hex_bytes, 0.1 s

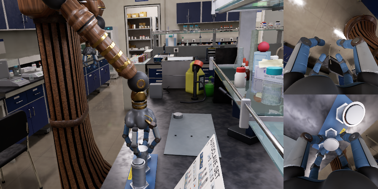R -22 482 878, 0 100 0, -94 0 35, 51, tips 0 -35 180, 37 -1 180, 1 36 180, -34 1 180. L -484 323 2149, 0 100 0, 92 0 -38, 60, tips 0 40 179, 39 0 178, 0 -39 178, -39 0 178. Base. Camera 606, -1 27 96, 100 4 0

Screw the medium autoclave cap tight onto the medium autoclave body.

7FC80280380180DA46D3F8008857B373F80078B8027427878BA7FB781800800800800800800B22800800800800800800800800800800800800800800800
